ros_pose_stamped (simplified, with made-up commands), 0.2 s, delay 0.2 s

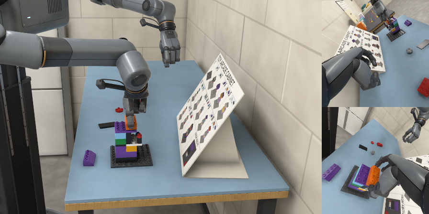R 472 -66 132, 0 0 -100, -38 93 0, 34, tips 18 15 116, 27 87 121, 6 45 64, -14 43 56. L 417 330 192, 1 1 -100, -64 77 0, 7, tips 17 -30 107, 25 -63 108, 6 -44 75, -13 -40 67. Base. Camera 954 -977 617, -36 85 -39, 92 40 2
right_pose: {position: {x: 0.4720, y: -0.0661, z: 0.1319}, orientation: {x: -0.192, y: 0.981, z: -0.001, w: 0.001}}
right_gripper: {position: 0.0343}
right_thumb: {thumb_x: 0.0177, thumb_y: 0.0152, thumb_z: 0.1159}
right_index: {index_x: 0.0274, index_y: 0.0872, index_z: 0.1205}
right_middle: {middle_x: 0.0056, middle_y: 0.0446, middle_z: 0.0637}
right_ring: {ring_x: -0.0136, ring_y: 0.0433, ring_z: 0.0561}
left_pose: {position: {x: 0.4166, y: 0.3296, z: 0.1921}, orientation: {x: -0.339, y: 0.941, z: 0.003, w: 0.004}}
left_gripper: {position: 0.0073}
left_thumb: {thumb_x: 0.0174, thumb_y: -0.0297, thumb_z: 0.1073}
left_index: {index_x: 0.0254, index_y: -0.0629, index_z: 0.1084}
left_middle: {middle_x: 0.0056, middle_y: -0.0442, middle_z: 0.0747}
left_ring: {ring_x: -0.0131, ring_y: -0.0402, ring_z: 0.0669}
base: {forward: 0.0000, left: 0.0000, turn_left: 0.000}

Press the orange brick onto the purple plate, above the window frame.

right_pose: {position: {x: 0.4721, y: -0.0657, z: 0.1176}, orientation: {x: -0.192, y: 0.981, z: -0.006, w: 0.002}}
right_gripper: {position: 0.0193}
right_thumb: {thumb_x: 0.0223, thumb_y: 0.0426, thumb_z: 0.1064}
right_index: {index_x: 0.0243, index_y: 0.0488, index_z: 0.1095}
right_middle: {middle_x: 0.0056, middle_y: 0.0446, middle_z: 0.0636}
right_ring: {ring_x: -0.0135, ring_y: 0.0433, ring_z: 0.0560}
left_pose: {position: {x: 0.4171, y: 0.3301, z: 0.1919}, orientation: {x: -0.339, y: 0.941, z: 0.003, w: 0.004}}
left_thumb: {thumb_x: 0.0174, thumb_y: -0.0301, thumb_z: 0.1073}
left_index: {index_x: 0.0252, index_y: -0.0621, index_z: 0.1087}
left_middle: {middle_x: 0.0056, middle_y: -0.0442, middle_z: 0.0748}
left_ring: {ring_x: -0.0132, ring_y: -0.0403, ring_z: 0.0665}
